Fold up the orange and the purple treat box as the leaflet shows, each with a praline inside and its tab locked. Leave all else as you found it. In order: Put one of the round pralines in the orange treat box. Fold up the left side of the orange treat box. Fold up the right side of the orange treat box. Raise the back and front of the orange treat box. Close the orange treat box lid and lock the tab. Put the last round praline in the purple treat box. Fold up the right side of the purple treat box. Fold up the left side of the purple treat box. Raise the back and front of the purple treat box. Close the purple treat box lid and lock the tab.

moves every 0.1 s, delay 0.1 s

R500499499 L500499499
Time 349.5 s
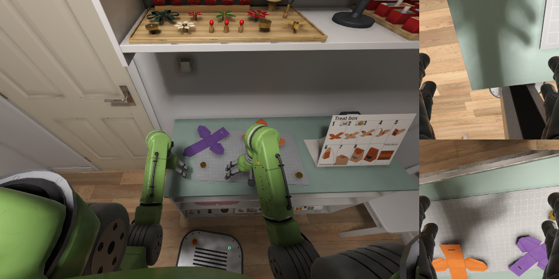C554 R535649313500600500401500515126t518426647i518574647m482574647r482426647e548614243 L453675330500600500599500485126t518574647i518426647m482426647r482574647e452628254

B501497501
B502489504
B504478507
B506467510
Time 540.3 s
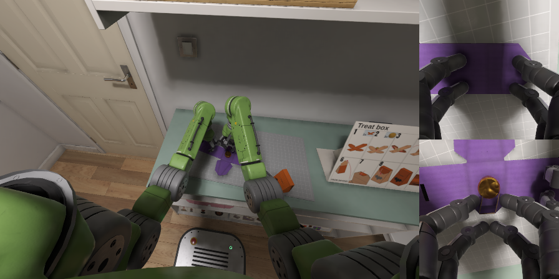C554 R525659357500600499411501545021t518482646i518520646m482508647r482492647e539620285 L494673366501600500411500545050t518533647i518467647m482467647r482533647e467618294

R494476486503500499500t500488500i500512500m500519500r500481500
R489478477505500498500t500484500i500516500m500522500r500478499
R484491468507500496500t500483500i500518500m500522500r500478499
R481505462509500495500t500490500i500511500r500485500 Li500499501
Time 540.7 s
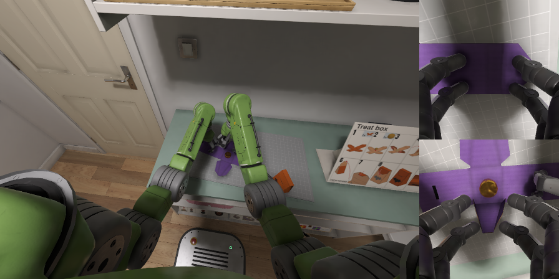C554 R523651352502600504411500545044t518470647i518531646m482523647r482477647e539617280 L494674366501600500411500545050t518533647i518466647m482467647r482533647e467620294

R480512461509500495500t500497500i500505500
R482516463508500495500i500499500
R487525472505500497500i500497500r500499500
R492530483502500499500
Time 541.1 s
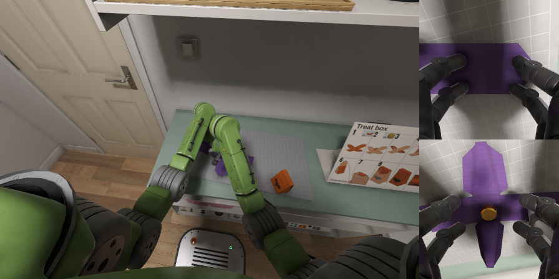C554 R515654337509598518411500545064t518461647i518541646m482537647r482462647e537628263 L494674367501600500411500545050t518533647i518467647m482467647r482533647e467620294

R495526491
R497518494
R499509497
hold
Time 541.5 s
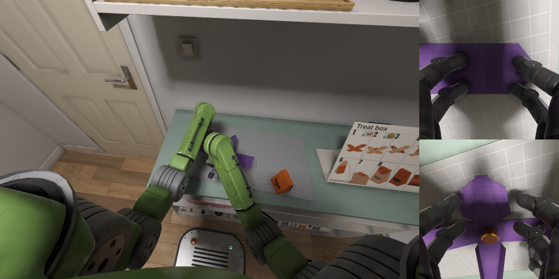C554 R512665331510598520411500545061t518462647i518539646m482538647r482462647e539635256 L494674367501600500411500545050t518533647i518467647m482467647r482533647e467620294

Li500499500r500500499
hold
Rt500489500i500511500m500489500r500511500
Rm500494502r500507502 Lr500500501
Ri500509500m500494502r500507502 Lr500500501
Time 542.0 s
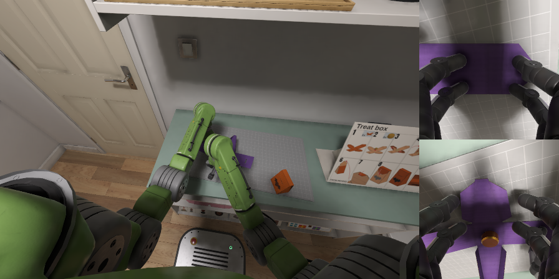C554 R512666331510598520411500545071t518456647i518543647m482533647r482466647e539635256 L494674367501600500411500545050t518533647i518467646m482467647r482533646e467620294

Rm500493502r500507502
Rm500491501r500509501 Lt500501500
Rm500490500r500510500
Rm500489499r500511499
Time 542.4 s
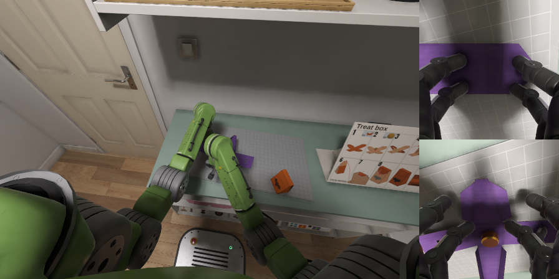C554 R512666331510598520411500545082t518451647i518549646m482525649r482475649e539635256 L494674367501600501411500545050t518533647i518467646m482467647r482533646e467620294

Rm500489498r500512498 Li500499501
Rm500489498r500511498
Rm500491498r500509498
Rm500494499
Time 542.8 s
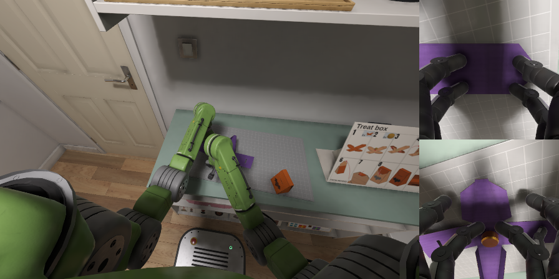C554 R512666331510598520411500545082t518451647i518549646m482513647r482488648e539635256 L494674367501600501411500545050t518533647i518467646m482467647r482533646e467620294

hold
hold
R503506503500498500500
R506512507500497500500
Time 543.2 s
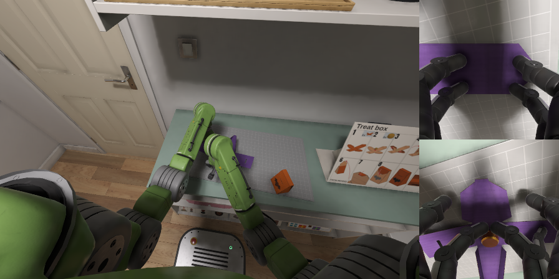C554 R512666332510598520411500545082t518451647i518549646m482508647r482492647e539635256 L494674367501600501411500545051t518533647i518467646m482467647r482533646e467620294

R506513507
R504511505501499500500
R502508503
R501505501
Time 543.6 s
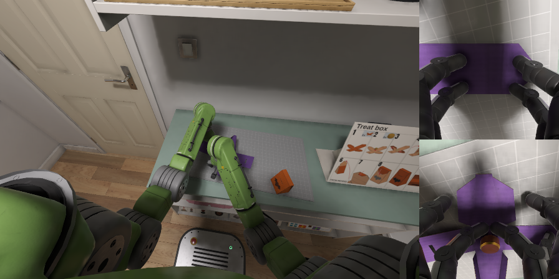C554 R514672334509598520409500542082t518451647i518549646m482508647r482492647e540637257 L494674367501600501411500545051t518533647i518467646m482467647r482533646e467620294

R501502501
hold
hold
hold
Rt500516500i500489500
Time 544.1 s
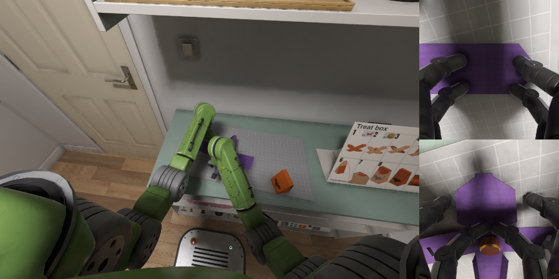C554 R515673335509597521409500542082t518451647i518549646m482508647r482492647e540637256 L494674367501600501411500545051t518533647i518467646m482467647r482533646e467620294

Lm500501500
Rt500515500i500490500 Li500500501
Rt500515499i500492500
Rt500515498i500492500
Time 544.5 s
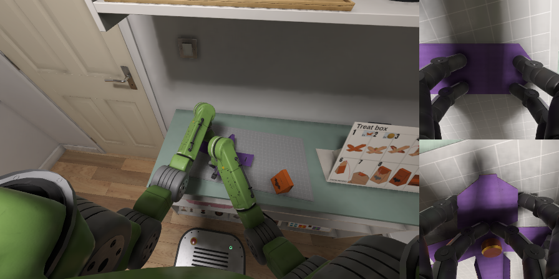C554 R515672335509597521409500542059t518464647i518539647m482508647r482492646e540637256 L494674367501600501411500545050t518533647i518467647m482467647r482533647e467620294

Rt500516497i500492500 Li500499501
Rt500516497r500499501 Lm500499500
Rt500512498i500495500
Rt500507500r500498502
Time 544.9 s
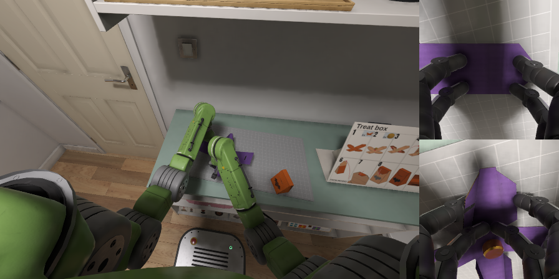C554 R515672335509597521409500542040t518478646i518534647m482508647r482493646e540637256 L494674367501600501411500545050t518534647i518467647m482467647r482533647e467620294

Rt500502501r500496502
hold
hold
Rt500495499r500499499
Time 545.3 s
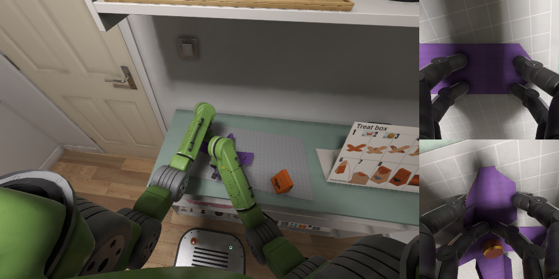C554 R515672335509597521409499542039t519477647i518533647m482509647r482492647e540637256 L494674367501600501411500545050t518534647i518467647m482467647r482533647e467620294

Rt500496498r500497500
R500499500494500502500
R500498500487500505500t499497498r500499500
R500497501484500507500t499499499r500501499 Lr500499501
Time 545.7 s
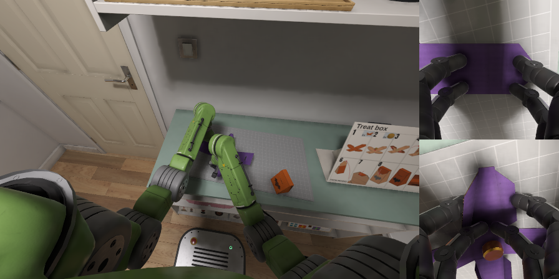C554 R515672335507599515409500542043t519472646i518532647m482509647r482491647e540637258 L494674367501600500411500545050t518534647i518467647m482467647r482533647e467620294

R501498500483500508500t499502500i500498500r500502499 Li500498501
R501497501482500508500t500504502i500497500r500503499
R501497501482500508500
R500498501483500508500
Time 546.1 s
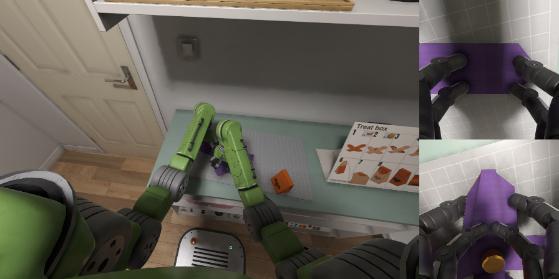C554 R515671335495599489409500542041t518472647i518530647m482509647r482493645e539630269 L494674367501600501411500545051t518534647i518467647m482467647r482533647e467620294

R500499501483500508500
R501499501488500506500r500497502
Li500499500
R500500498m500499500r500495502
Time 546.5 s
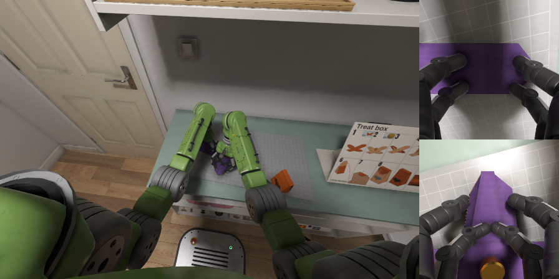C554 R515670335486594469409500542040t518473648i518529647m482508646r482494646e540620279 L494674366500600501411500545051t518534647i518467647m482467647r482532647e467620294

R500500498499501500500m500499501r500494503e500492500 Lr500501500e500503500
Rr500493503e500491501 Le500504500
R500501499500500500500m500498500
R500501499 Lr500501500
